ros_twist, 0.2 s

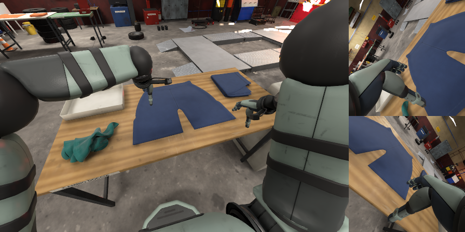R 408 -387 976, 0 0 -100, 100 0 0, 81, tips 13 -10 103, 18 89 104, 3 90 105, -11 90 102. L 571 -7 1035, 0 0 -100, -100 0 0, 81, tips 13 10 103, 18 -89 104, 3 -89 105, -11 -90 102. Base. Head -13 48. Camera 131 -19 1381, 65 -15 -75, -22 -97 0

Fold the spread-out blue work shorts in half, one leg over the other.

right_twist: {linear: {x: 0.000, y: -0.002, z: -0.001}, angular: {x: 0.00, y: 0.00, z: 0.00}}
right_gripper: {position: 0.081}
right_thumb: {thumb_x: 0.000, thumb_y: 0.000, thumb_z: 0.000}
right_index: {index_x: 0.000, index_y: 0.000, index_z: 0.000}
right_middle: {middle_x: 0.000, middle_y: 0.000, middle_z: 0.000}
right_ring: {ring_x: 0.000, ring_y: 0.000, ring_z: 0.000}
left_twist: {linear: {x: 0.000, y: -0.002, z: 0.000}, angular: {x: 0.00, y: 0.00, z: 0.00}}
left_gripper: {position: 0.081}
left_thumb: {thumb_x: 0.000, thumb_y: 0.000, thumb_z: 0.000}
left_index: {index_x: 0.000, index_y: 0.000, index_z: 0.000}
left_middle: {middle_x: 0.000, middle_y: 0.000, middle_z: 0.000}
left_ring: {ring_x: 0.000, ring_y: 0.000, ring_z: 0.000}
cmd_vel: {linear: {x: 0.075, y: -0.261}, angular: {z: 0.05}}
head: {pan: 0.00, tilt: 0.00}
